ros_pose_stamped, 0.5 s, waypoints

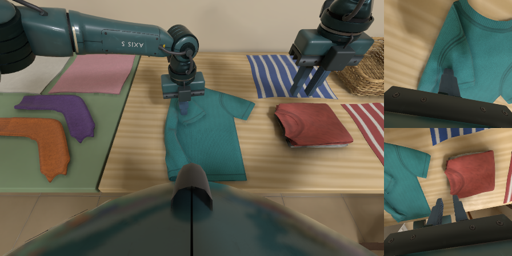R 421 -248 160, -1 0 -100, 0 -100 0, 23. L 492 25 19, -1 1 -100, 15 -99 -1, 0. Base. Head 0 52. Camera 104 0 424, 62 0 -79, 0 -100 0
right_pose: {position: {x: 0.4211, y: -0.2482, z: 0.1597}, orientation: {x: 1.000, y: 0.002, z: -0.003, w: 0.001}}
right_gripper: {position: 0.0232}
left_pose: {position: {x: 0.4917, y: 0.0252, z: 0.0189}, orientation: {x: -0.997, y: -0.075, z: 0.003, w: 0.007}}
left_gripper: {position: 0.0000}
base: {forward: 0.0000, left: 0.0000, turn_left: 0.000}
head: {pan: -0.001, tilt: 0.906}

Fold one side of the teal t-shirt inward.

right_pose: {position: {x: 0.4212, y: -0.2482, z: 0.1594}, orientation: {x: 1.000, y: 0.002, z: -0.003, w: 0.001}}
left_pose: {position: {x: 0.4947, y: 0.0146, z: 0.0183}, orientation: {x: -0.999, y: -0.050, z: 0.003, w: 0.007}}
left_gripper: {position: 0.0002}
base: {forward: 0.0004, left: 0.0006, turn_left: 0.001}
head: {pan: 0.001, tilt: 0.906}
